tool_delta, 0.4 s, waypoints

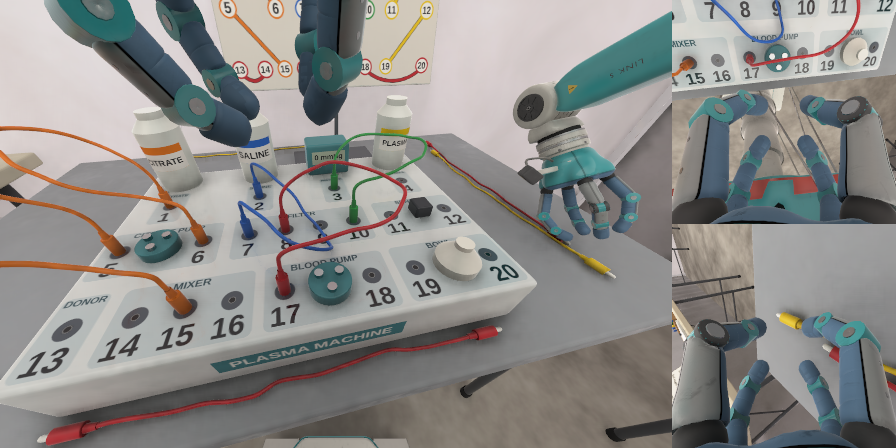R 404 239 262, 25 68 -69, 51 52 69, 44, tips 0 -29 123, 29 0 123, 0 29 123, -29 0 124. L -30 24 123, 20 98 3, 56 -14 81, 40, tips 0 27 123, 27 0 123, 0 -27 123, -27 0 123. Base. Head 0 41. Camera 1052, 0 66 75, 100 0 0

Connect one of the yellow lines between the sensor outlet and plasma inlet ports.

R497499509500501501492t500504499i495500499m500495499r506500499 L500500500500500500501t500500500i500500500m500500500r500500500
